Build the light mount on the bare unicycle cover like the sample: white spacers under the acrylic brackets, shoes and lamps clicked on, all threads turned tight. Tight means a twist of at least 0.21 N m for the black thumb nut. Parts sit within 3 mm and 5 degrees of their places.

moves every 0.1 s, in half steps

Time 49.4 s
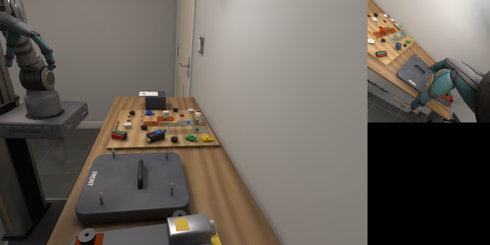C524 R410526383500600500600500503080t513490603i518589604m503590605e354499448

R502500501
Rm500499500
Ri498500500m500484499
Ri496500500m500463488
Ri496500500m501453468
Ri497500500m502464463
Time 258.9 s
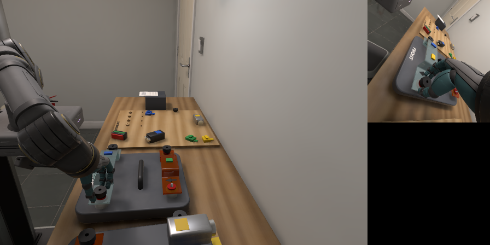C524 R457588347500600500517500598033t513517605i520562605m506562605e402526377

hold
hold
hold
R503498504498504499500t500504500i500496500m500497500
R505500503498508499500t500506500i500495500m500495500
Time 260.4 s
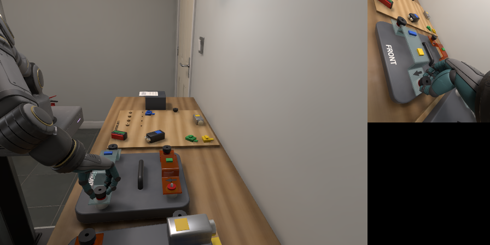C524 R457588347500600500584501554018t512523604i521554605m504553604e390506382

R501498503500656500500t506536482
R501498503500650500500
R501498503500630500500
R501500503500608500500
R501500503500590500500
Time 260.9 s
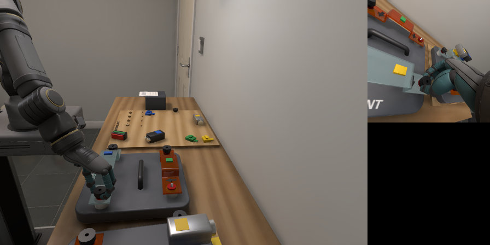C524 R457588347500600501591501458017t511524604i521555605m504554605e389492399

R502500501499582502500
R502502501499580502500t507534483i496481492e582504596
R503502502499578502500
R502500501499576502500
R502502501499584502500e602554617
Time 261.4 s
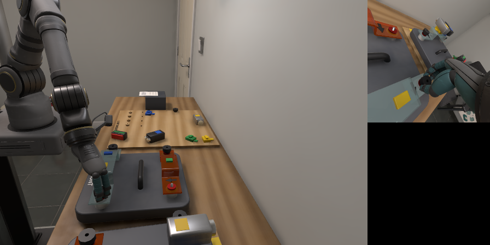C524 R457589347501600502553501415018t512525604i520556605m504554605e405493418

R500502500498606503500
R503500499498630503500
R503498499497646505500
R504498500495646504500
R502498501496628503500
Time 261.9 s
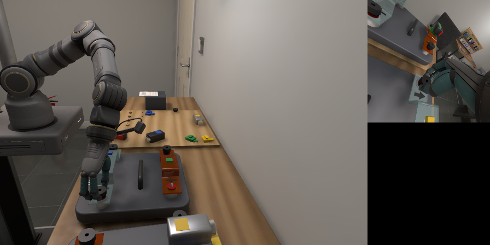C524 R457588347501600502468502405018t514524604i520555605m504553604e427517438

R502498501498608503500
R500498500500594504500
R500498500500590504500
R500498500501588503500
R500498500501588503500
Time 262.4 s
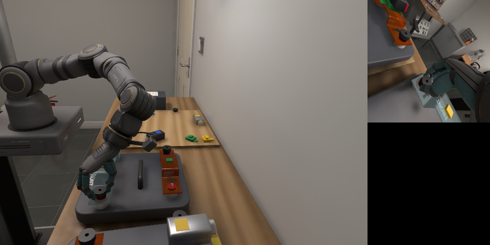C524 R457588347501600500413501450018t512524604i520555605m504554605e433530426

R499498502501586503500
R497498501501578503500
R496498503501554503500
hold
hold
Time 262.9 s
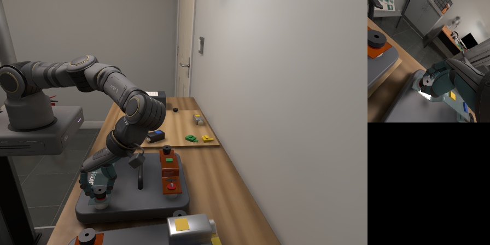C524 R457589347501600499400501496017t508524604i520554605m504554605e431536410

hold
hold
R500496504502494501500t507524491i498488496m501489495
R500496504502490501500t502506499i499497499m500497499
Rt500499500i500501500m500501500
R503496504499486502500t500499500i500502500m499501500
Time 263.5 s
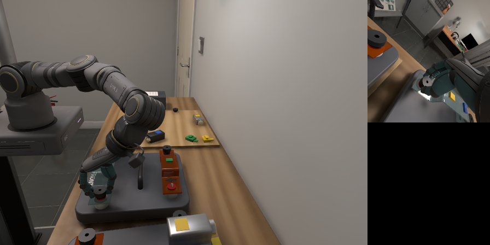C524 R457588347501600500400501493020t508522604i520555605m504555605e431536410

R503498504499450502500t500499499i500502500m499502500
R503498504500404500500t500499500i500502500m500502500
R501498503500368500500t501493500i500507500m500507500e504444644
R501498503499354502500t503494500i500508500m501508500
R499498502499350502500t503496500m502507500
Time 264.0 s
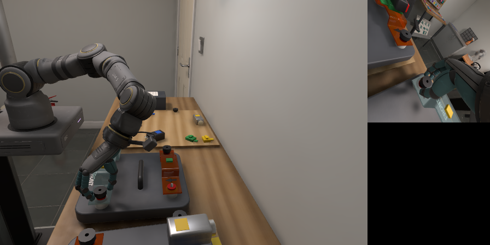C524 R457588347502600501423502436033t509517604i520562605m504562605e432528430

R499498502499356502500t503500500i500501500m501501500
R498500503496396503500i500498500m501498500
R498500503497442501500
R502500501497480501500
hold
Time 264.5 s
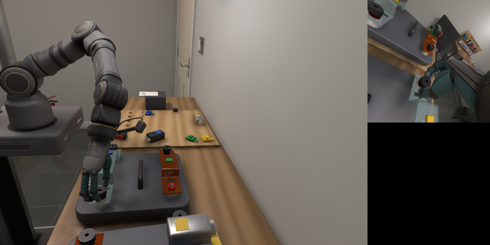C524 R457588348500600500480500402033t512517604i520562605m505563605e425514439

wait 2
R500500500
Rt501502500i500498500m500497500
R500502500500504500500t501504500i500496500m500495500
R499502497500508500500i500496500m500495500
Rt500503500i500496500m500495500
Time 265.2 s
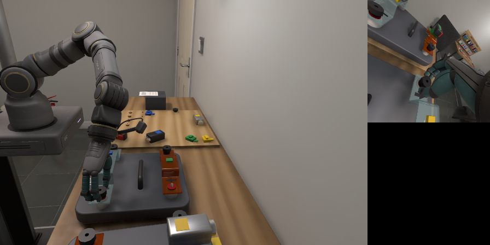C524 R457588347500600500479500402027t513519604i520559605m505559605e426515439

Rt500503500i500496500m500495500
Rt500503500i500496500m500499500
Rt500501500i500496500
Rt500505499i499498499m500496498
Rt502519494i498491497m499488495
Rt503525491i498488496m499486494
hold
Rt503525490i498488496m500485494
Rt503528488i498486495m499484493
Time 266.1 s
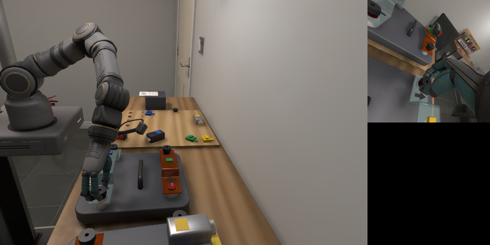C524 R457588347500600500477500403019t513523604i520554605m505555605e426515439

Rt503529488
R500500500500504500500t504532485i497484494m499482492
R500498500500524500500m500482492
R501498498500548500500
R500500500500566500500
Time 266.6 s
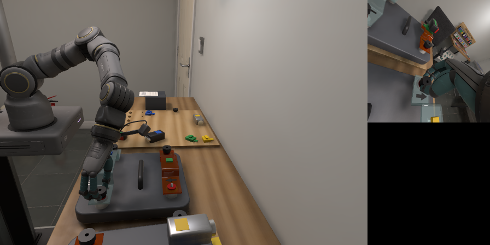C524 R457588347500600500462500407018t510524604i520554605m503555605e427518439

R498500499500570500500
R497500501500552500500
hold
hold
hold
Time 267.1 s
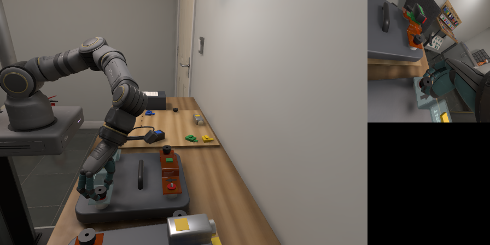C524 R458589347500600500439500421017t508524603i520554605m503555605e431525435

Rt510532485
hold
R496498503502516501500
R496498503502540501500
R496498500502562501500
R496498500500574500500
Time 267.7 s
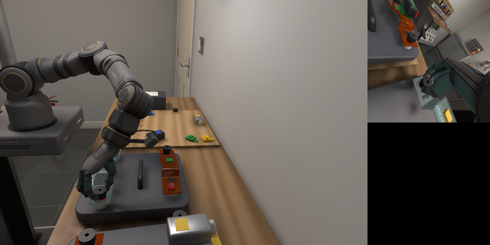C524 R458588347500600500423500436017t508524603i520554605m503555605e432528431

R496498503500566500500t511532485i497484494
hold
R496498503500520500500
Rt514532484
hold
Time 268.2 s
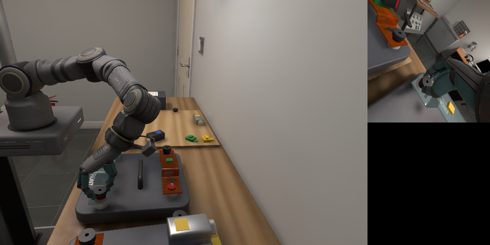C524 R457589347500600500410500456017t507524603i520554605m503553605e433532424

hold
R500498500501520498500
R500498500501538498500
R498498499501552498500
R498498499500554500500t515533484i498483493
R498498499500540500500
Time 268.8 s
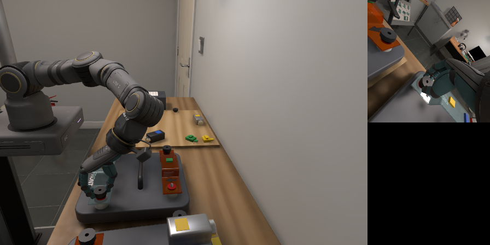C524 R457589347500600500402500478016t507524603i520553605m503554605e432534416

hold
R500498500
Rt518533483i495483493
hold
hold
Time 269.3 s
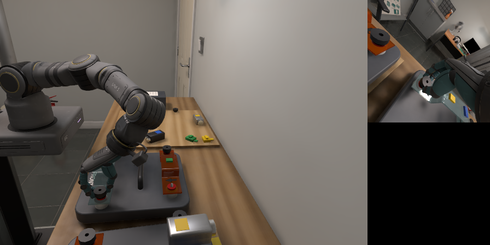C524 R457589347500600500401500487016t506524603i520553604m503554605e432535413

hold
R500498500500496500500t515526489i498487495m501487494
R502498501500492500500t506509498i500495499m501496499
R502498501500492500500t500499500i500501500m500501500
R502498501500490500500t500499500i500501500m499501500
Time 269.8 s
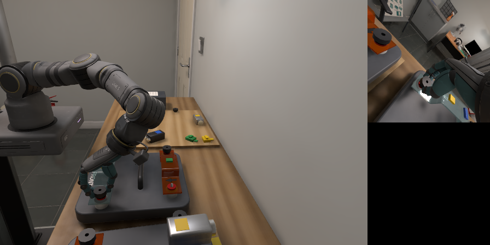C524 R457588347500600499401500483019t506523603i520554605m504555605e432535414

R502498501501458498500t500498500i499502500m499501500e509488553
R502498501501420498500t501498500i500502500m499502500
R501498503500390500500t502494500i500505500m500505500
R499498502499376502500t504494501i500507500m501507500
R499498502499372502500t505496501i500508500m502506500
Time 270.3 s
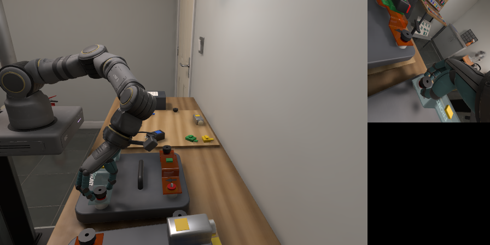C524 R457588347501600500423501436030t507518603i519561605m503560605e432529430

R499500502499378502500i500503500m502502500
R499500502499412502500t503500501i501499500
Rt502500500
hold
Ri500499500
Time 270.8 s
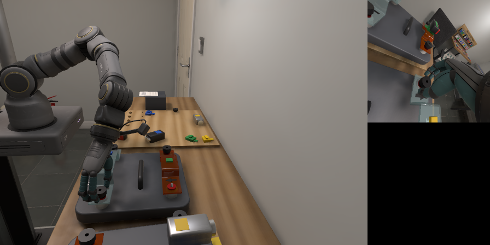C524 R457588347500600500470500405033t512516604i520563605m505562605e427517439

hold
hold
R500500500500504500500t500504500i500495500m500495500
R499502497500506500500
R499502497500506500500t500504500i500495500m500495500
Rt500504500i500495500m500494500
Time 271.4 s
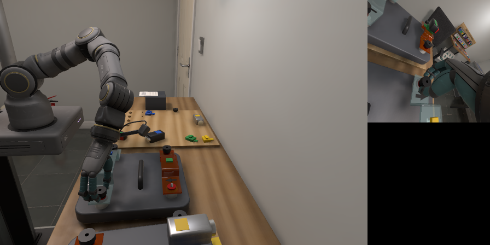C524 R457589347500600500468500405025t512520604i520557605m505557606e428518439

Rt500504500i500495500m500495500
Rt500499500i500495500m500494500
Rt501507499i499497499m500497498
Rt502521493i498491496m500491495
Rt504534486i497485494m500486492
Rt505535484i498483494m499484492
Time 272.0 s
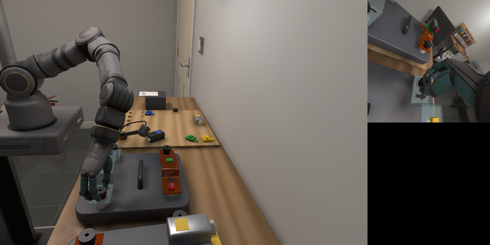C524 R457589347500600500467500406019t512523604i520554605m505554605e428518439

Ri498482493m499483492
Rt505534484
hold
R503498499500504500500
R503498499500526500500
R501498498500550500500
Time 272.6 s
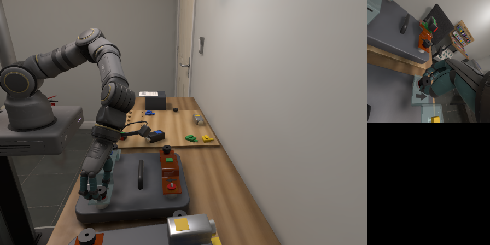C524 R457589347500600500464500407018t511523604i522554605m504553605e428519439

R501498498500570500500
R501498498500574500500
R500498500500554500500t510534484
R499498502500530500500
Rt515534484m499481491
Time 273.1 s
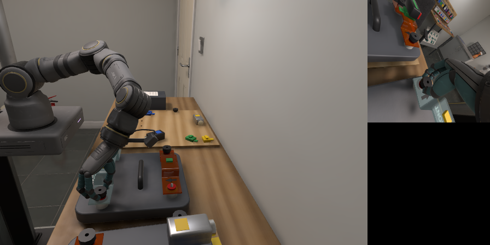C524 R457589347500600500430500429016t504524603i522551604m505555605e432527433

hold
Rt517533484
Ri494482493m505486493
R499496497500512500500
R499498497500530500500i494480492
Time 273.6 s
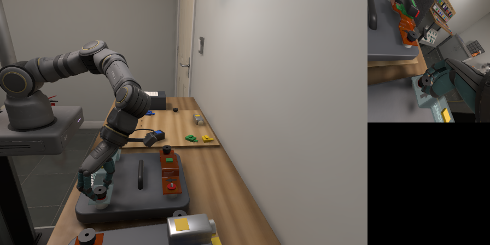C524 R457589348500600500427500431016t508525603i521555606m505551605e432527433

R503498495500536500500
R506498494500528500500
hold
Rt515533483i501480491
hold
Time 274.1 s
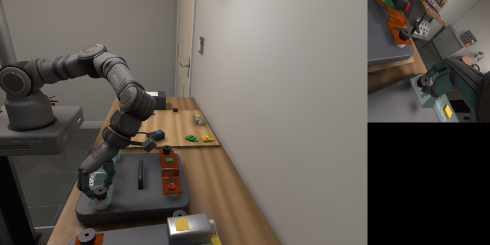C524 R456589348500600500418500443014t508525603i518554605m507550604e433530428

hold
Ri495479491m498489494
hold
Rt508519493i498487496m499495498
R503500495t501502500i506497500m501499500
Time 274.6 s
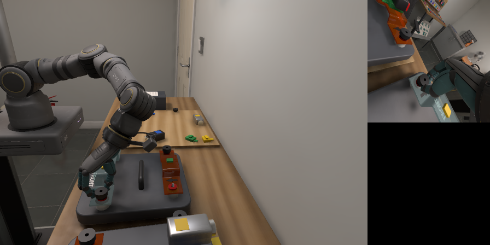C524 R457589348500600501418500443014t510525603i517555605m506548603e433530428

R504502493t500499500i507500500m501501500
Rt500499500i503501500m501501500
Rt501499500i502502500m500502500
Rt502499500i502503500m501503500
R504484500t503494500i501507500m500511501
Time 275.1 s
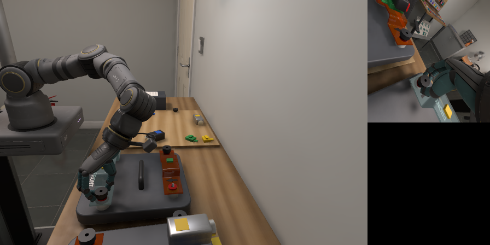C524 R457589347500600500418500443020t508522604i522557606m507551604e433530428

R504446509498496499500t505488500i499511500m500518501
R509420533500488500500t505488500i498508500m500519500
R516418573500474500500t502494500m499509500e477450581
R525444615500460500500t500499501i499501500m499501501e468452615
R532474644500448500500i499500500m499497501e454458639
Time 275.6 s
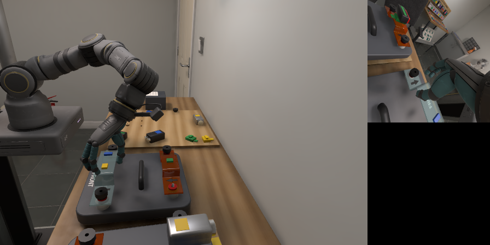C524 R460576360501600500428500431044t513511604i521567606m506568605e430522438

R535498659500444500500
R536508665502442501500t500501500
R537512667502442501500
R537510667502440501500
R537510667500440500500
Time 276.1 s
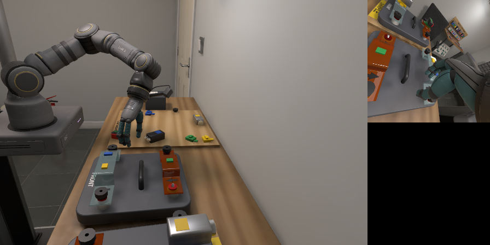C524 R468577394500600500462500407042t513512605i520567606m506567605e416516464

R538510666500440500500
R536510665500440500500e424498565
R536510665502440501500
R536510665502442501500
R538508666502442501500
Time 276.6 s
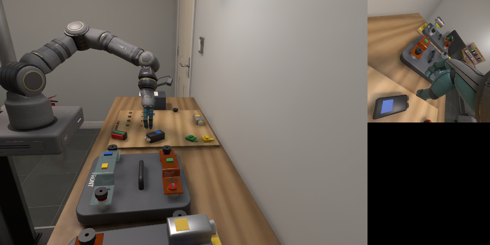C524 R475579428500600500504500400042t513512605i520567606m506567605e400515478

R538510666500442500500
R538512666500440500500
R538516666500440500500
R538520666502440501500
R536524665503442499500
